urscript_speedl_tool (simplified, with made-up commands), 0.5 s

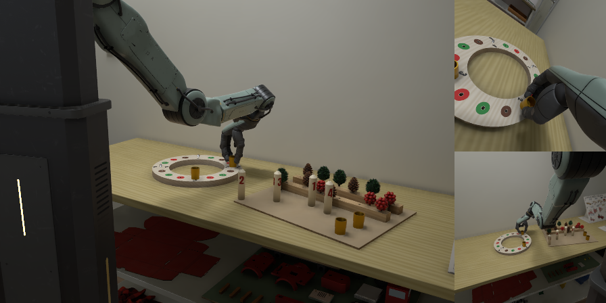R 26 449 1556, 0 100 0, -60 0 80, 21, tips 19 37 148, 31 77 150, 8 77 150, -13 48 78. Base. Camera 506, 0 26 96, 100 -1 0

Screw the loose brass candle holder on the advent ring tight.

speedl(in_tool([0.001, 0.000, 0.000, 0.00, 0.01, 1.04]), a=5)
rq_move(243)
set_thumb([0.000, 0.010, -0.003])
set_index([-0.001, -0.004, -0.001])
set_middle([-0.001, -0.005, -0.002])
set_ring([0.000, 0.001, -0.010])
set_base([0.000, 0.000, 0.000])
